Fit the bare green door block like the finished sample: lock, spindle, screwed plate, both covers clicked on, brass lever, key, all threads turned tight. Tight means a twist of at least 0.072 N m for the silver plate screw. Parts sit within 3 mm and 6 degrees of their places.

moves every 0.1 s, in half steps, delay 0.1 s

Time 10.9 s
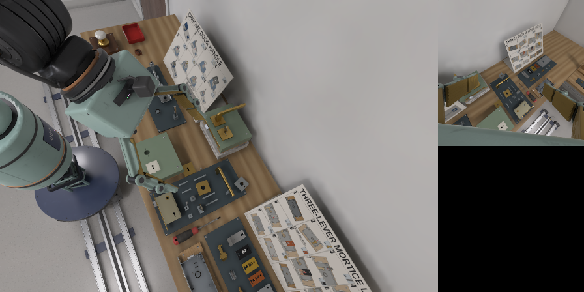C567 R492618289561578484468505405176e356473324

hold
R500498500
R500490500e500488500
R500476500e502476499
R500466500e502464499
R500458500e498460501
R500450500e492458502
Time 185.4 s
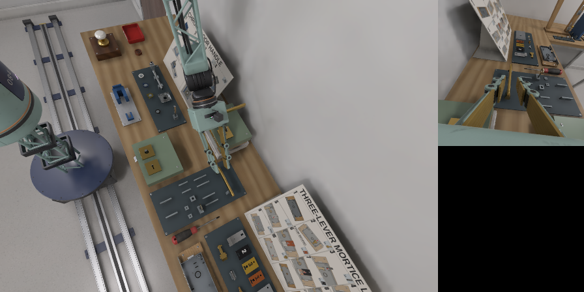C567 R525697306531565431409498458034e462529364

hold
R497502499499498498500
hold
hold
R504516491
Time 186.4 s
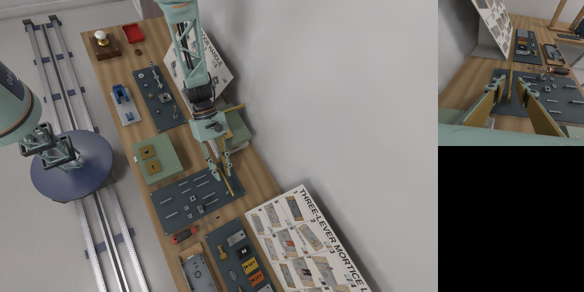C567 R527705301533564431410500457034e465538360

hold
R498500501500500500466
hold
R500500500
hold
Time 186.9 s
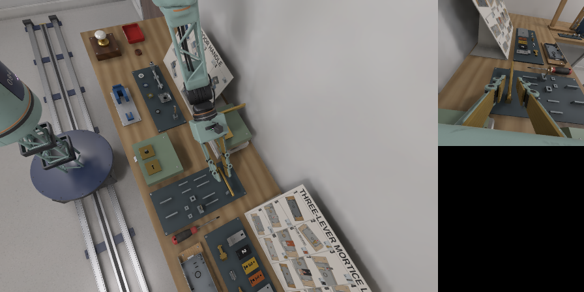C567 R527706301533564431410500456031e465539360

hold
hold
hold
hold
R500476500
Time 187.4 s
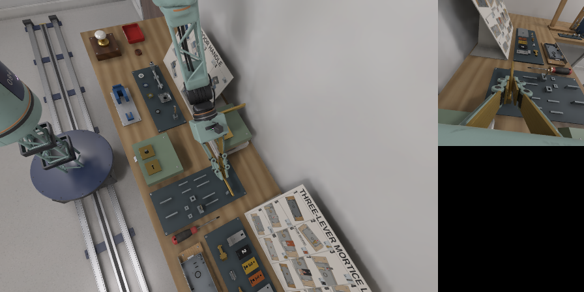C567 R527706301533564431410500456009e465539360

R494450501502502499500
R467430501503520496500
R438428502506540495500
R428442505508554494500
R428464505510564493500
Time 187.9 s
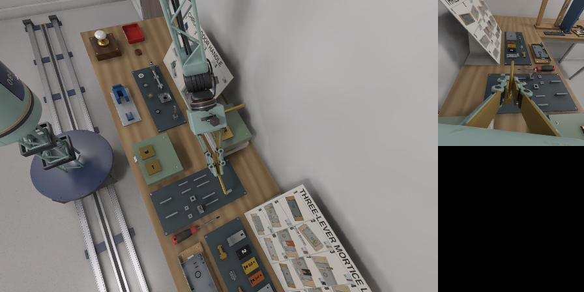C567 R518692302523566429404506474009e461526362

R433482505513570491500
R436486506515572490500
R437488508519572488500
R440494510521572489500
R443496511525572492500
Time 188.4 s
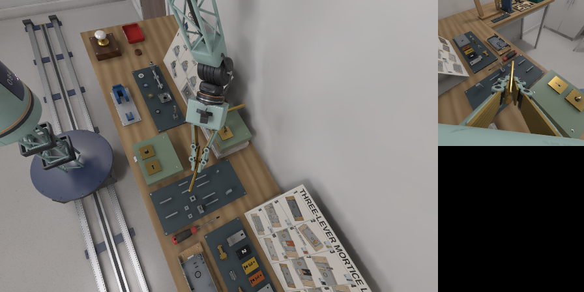C567 R499687303486576436409515539009e458518360

R446496514528574493500
R449496515529576492500
R450498516530576494500
R453498522535578494500
R456498524538582494500
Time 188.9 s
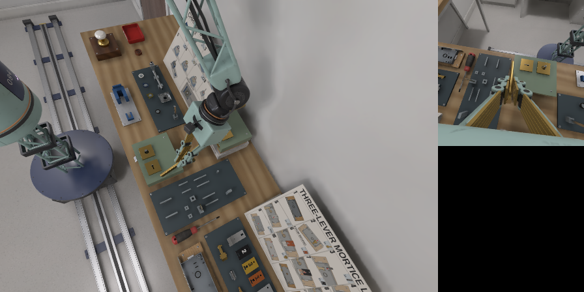C567 R485686308461589476456505590009e454513341

R461494524539584498500
R463494525540584500500
R468492525541584502500
R472488525543584501500
R478486523542586503500
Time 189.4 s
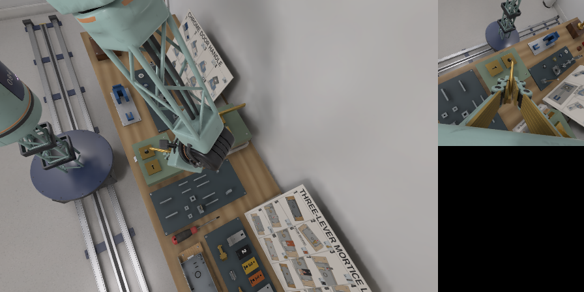C567 R474685315467587536531474592009e445511311

R481484521544586507500
R485482519543584510500
R489482514541584510500
R490482512539584511500
R491482509539584514500
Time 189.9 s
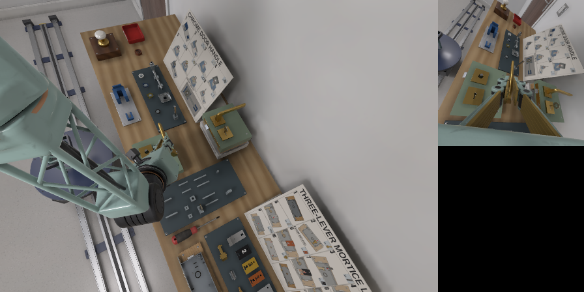C567 R470680321508565575585456529009e431513282

R490482507536582518500
R489484505532576519500
R490486503529572521500
R487488502523570524500
R483492502517564525500
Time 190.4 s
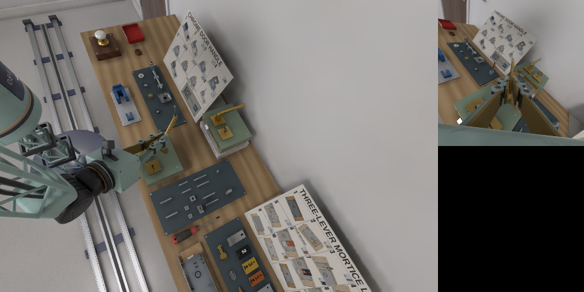C567 R467676323555549567583474451009e421516266

R477496503513560525500
R468504507507556528500
R458512510503550528500
R460530509501536524500
R468546507500520518500
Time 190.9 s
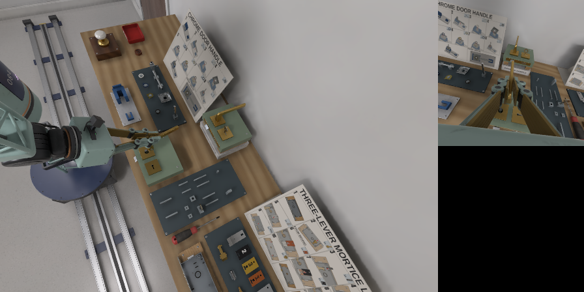C567 R458677324571561535548495412009e424512273

R484536504
R496512502502500504500
hold
hold
R501500502
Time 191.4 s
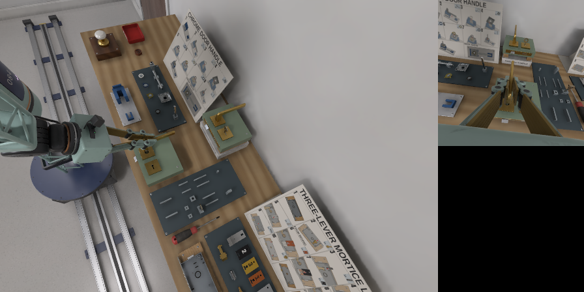C567 R455683324569565531543498410009e428516275

hold
hold
hold
hold
R498502501
R497508499
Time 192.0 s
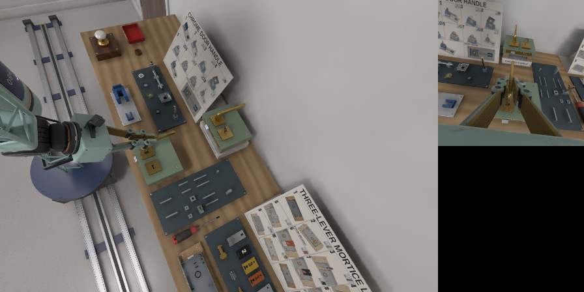C567 R455683325569565531543498410009e428516275

R497512499
R499512498
R500508500
hold
hold
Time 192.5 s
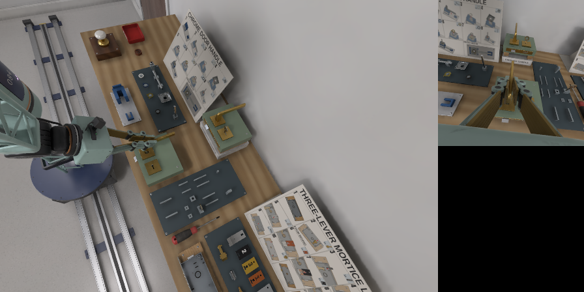C567 R455686325569565532543498410009e429520274

hold
hold
hold
R499498498
hold
hold
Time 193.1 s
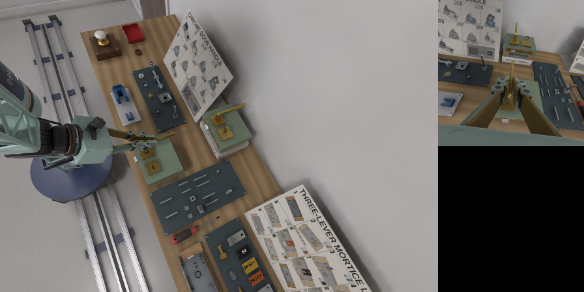C567 R455686324569565531543498410009e429520274

hold
R500508500
R501516502
R503518501
R500518500
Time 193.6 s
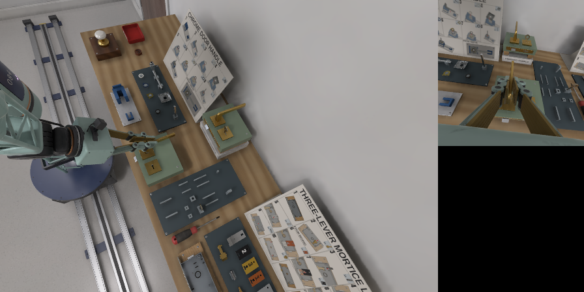C567 R455688325569565532543498410009e430522274

R498516501
R500514500500500500516
R500508500
R500502500
hold
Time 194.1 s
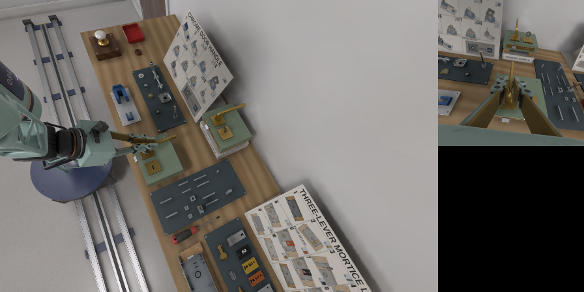C567 R455691325569565532543498410019e432526273

hold
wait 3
R489470492500500500503
R484442481500498496503
R501444462502484486503
R528466445504468473500
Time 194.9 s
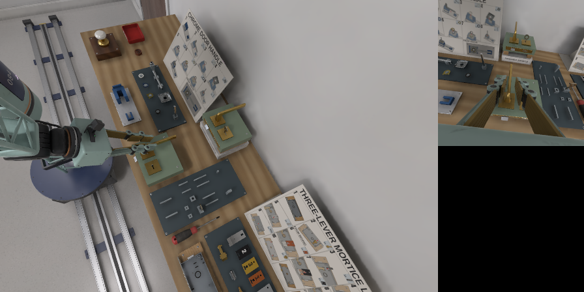C567 R453685323570564531543497410028e427520271

R535484444502454470500
R527492455496446471500
R525500465490440471500
R524502468483436475500
R521500471477434476500
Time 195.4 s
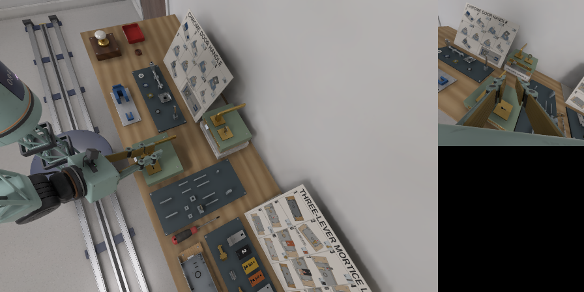C567 R461680311564549560575480436029e413521254

R524500477469430478500
R524502477466426481500
R524502481461422484500
R523502484458422488500
R524502486457422490500
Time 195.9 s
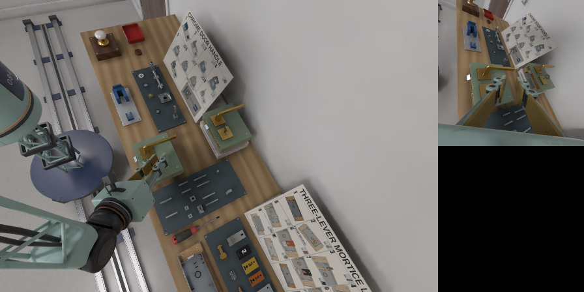C567 R467680303524559577589455507029e419518263

R525502487454420494500
R526500489453420495500
R525500492454420499500
R524502490455418500500
R524504490454418503500
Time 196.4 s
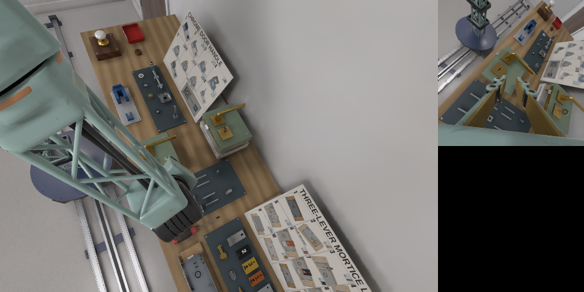C567 R473681298479585549552467579029e434511290

R523502493456420507500
R523502493457420508500
R521506492460420509500
R517506494462422510500
R519506493465424511500
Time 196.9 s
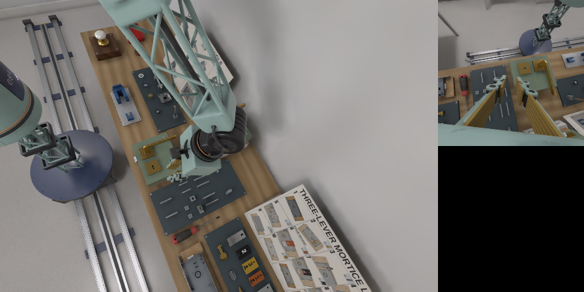C567 R480681294460591492481501598029e447509321

R521506492466424513500
R516506492469426514500
R516508492474428515500
R517508489477428516500
R518510486479430515500
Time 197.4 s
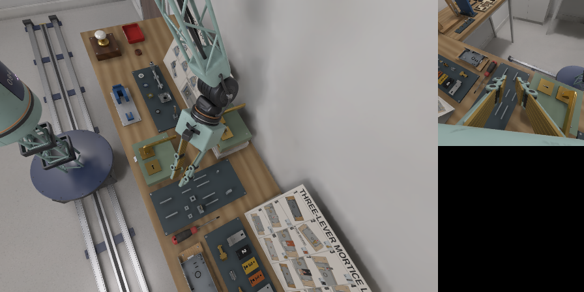C567 R486683290473579444422516561029e454512344

R515510486483434515500
R516510483488436515500
R519512479491438513500
R520514477493440513500
R524520472496442511500
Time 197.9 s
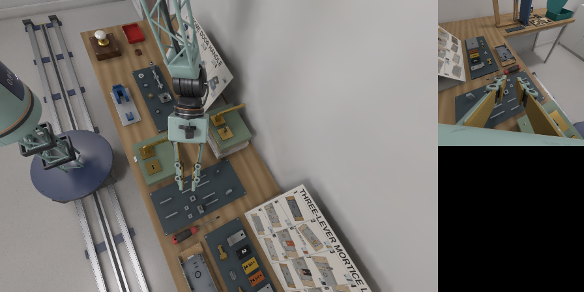C567 R493685285504568427400508502029e455514350

R528524466498446510500
R529532460502452508500
R527546461502468504500
R519548466503484501500
R509532482
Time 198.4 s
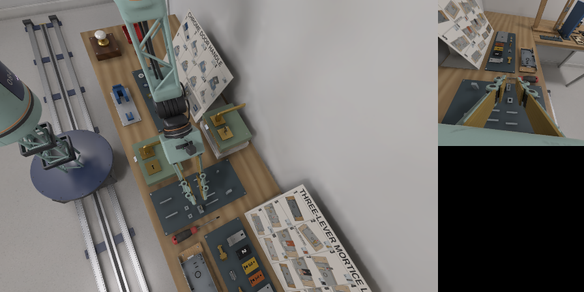C567 R502692275530568433409500459029e456519336

hold
hold
hold
hold
hold
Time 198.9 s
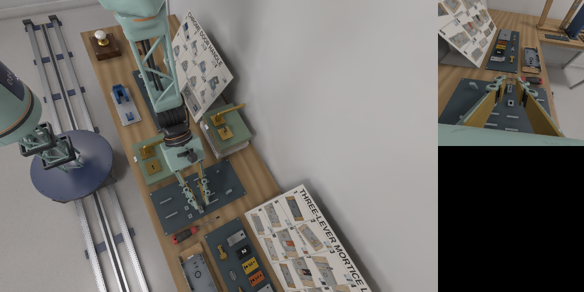C567 R503696273532569435410500456029e456522333

R497500499
hold
hold
R498502501
hold
hold
